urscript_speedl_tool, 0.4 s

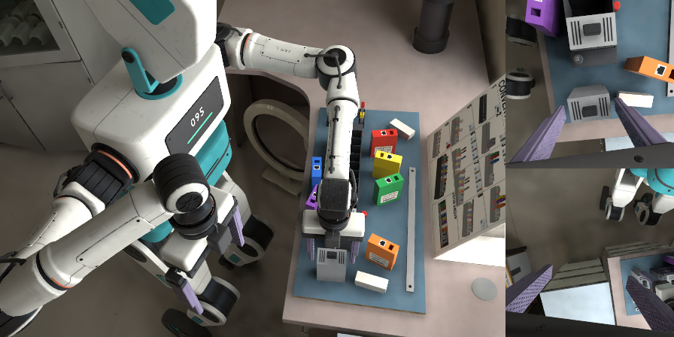R -146 726 352, 0 100 0, 48 0 88, 128. L 73 1026 523, 0 100 0, 99 0 -14, 85. Base. Camera 1138, -9 78 62, 99 11 0

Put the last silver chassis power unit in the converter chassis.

speedl(in_tool([0.000, 0.000, 0.000, 0.00, 0.00, 0.00]), a=5) # right
rq_move(0) # right
speedl(in_tool([0.001, 0.000, 0.024, 0.00, 0.00, 0.00]), a=5) # left
rq_move(144) # left
set_base([0.000, 0.000, 0.000])
